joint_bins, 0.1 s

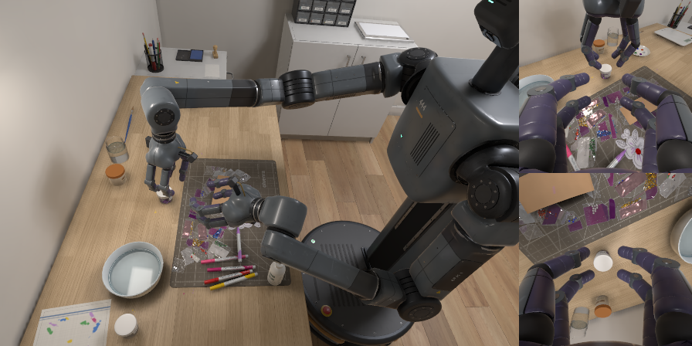R joints 71 5 -43 40 -137 98 135, 793 -35 109, 4 4 -100, 39 92 5, 44, tips 22 -34 175, 22 30 175, -22 30 175, -22 -30 175. L joints 4 11 -3 116 -140 62 -117, 676 54 147, 72 -52 -47, -59 -81 -1, 52, tips 22 35 176, 22 -36 176, -22 -35 176, -22 36 176. Torso joints 550. Camera 624 567 834, -11 -66 -74, -99 6 10

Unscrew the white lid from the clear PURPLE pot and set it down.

135 121 128 108 125 123 124 82 128 128 129 128 128 128 128 128 128 128 128 128 131 126 126 123 125 128 129 88 128 128 128 128 128 128 128 128 128 128 128 128 128
